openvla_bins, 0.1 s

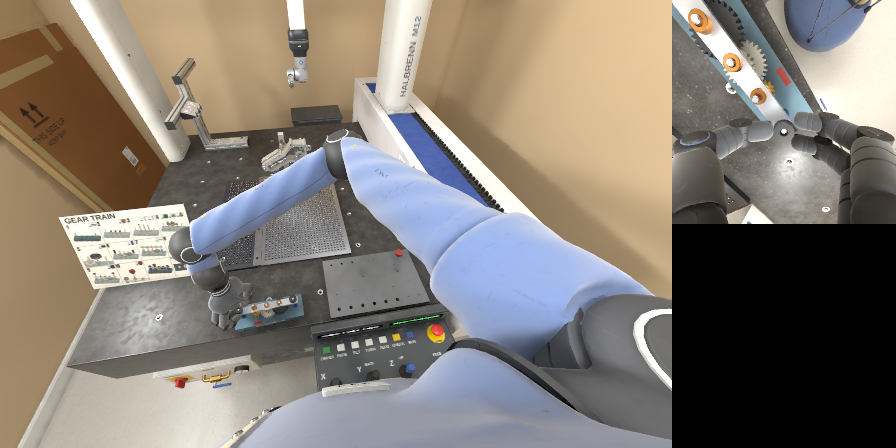R -331 298 810, -1 65 76, -44 68 -59, 22, tips 0 -24 159, 15 21 159, -15 20 160. Base. Camera 873, 0 -66 -75

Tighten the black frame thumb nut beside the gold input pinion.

128 128 128 129 105 100 37 128 128 128 128 128 128 128 128 128 128 128 128
